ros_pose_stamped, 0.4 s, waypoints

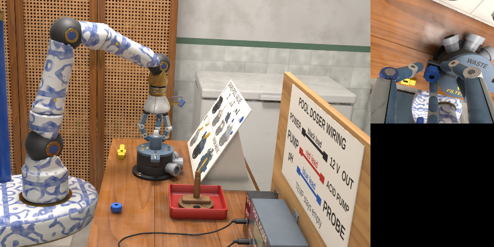R 437 75 941, 0 1 -100, -48 -87 0, 39, tips 0 -28 146, 25 12 146, -21 16 146. Camera -85 -1486 1507, 36 89 -30, 93 -36 6
pose: {position: {x: 0.4374, y: 0.0751, z: 0.9406}, orientation: {x: -0.968, y: 0.250, z: 0.003, w: 0.003}}
gripper: {position: 0.0386}
thumb: {thumb_x: 0.0000, thumb_y: -0.0281, thumb_z: 0.1459}
index: {index_x: 0.0247, index_y: 0.0118, index_z: 0.1460}
middle: {middle_x: -0.0213, middle_y: 0.0156, middle_z: 0.1461}

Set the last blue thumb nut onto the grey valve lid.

pose: {position: {x: 0.4376, y: 0.0755, z: 0.9555}, orientation: {x: -0.968, y: 0.250, z: 0.003, w: 0.003}}
gripper: {position: 0.0396}
thumb: {thumb_x: 0.0000, thumb_y: -0.0274, thumb_z: 0.1468}
index: {index_x: 0.0238, index_y: 0.0136, index_z: 0.1468}
middle: {middle_x: -0.0236, middle_y: 0.0142, middle_z: 0.1469}
